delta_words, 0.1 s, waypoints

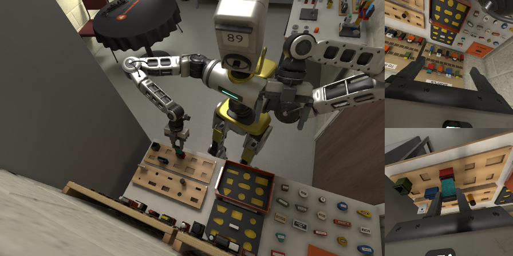R -189 847 431, -13 94 -31, 93 0 -37, 33. L 193 502 318, -15 85 -51, 96 0 -29, 110. Base. Camera 969, -11 84 53, 99 13 0

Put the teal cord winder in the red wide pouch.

R right 1 down 39 tipaway 0 close 6 L near 1 tipaway 0 B500500500
